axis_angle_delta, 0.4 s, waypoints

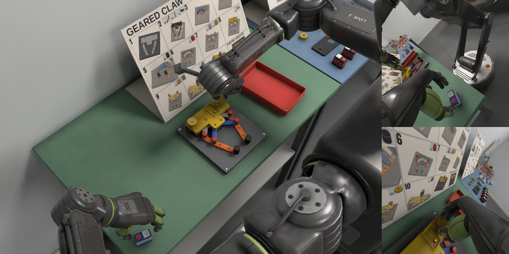R 448 -57 65, 0 0 -100, 36 -93 0, 19, tips 15 30 124, 24 64 125, 5 62 125, -10 43 56, -22 42 51. L 307 363 61, -2 0 -100, 35 94 0, 50, tips 15 -14 124, 24 -79 125, 6 -79 125, -10 -40 66, -21 -39 60. Base. Camera 16 492 915, 40 -40 -82, -70 -71 0

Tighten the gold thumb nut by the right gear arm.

right position: 0.1 -0.1 0.0; rotation: -0.09 0.06 0.99 0.8; gripper: 0.4; thumb: 0.1 0.8 -0.2; index: -0.1 -0.4 -0.1; middle: 0.0 -0.3 -0.1; ring: 0.0 0.0 0.0; little: 0.1 -0.1 0.1
left position: 0.0 0.0 0.0; rotation: 0.13 -0.81 -0.58 0.1; gripper: 5.0; thumb: 0.0 0.0 0.0; index: 0.0 0.0 0.0; middle: 0.0 0.0 0.0; ring: 0.0 0.0 0.0; little: 0.0 0.0 0.0
base: 0.0 0.0 0.0
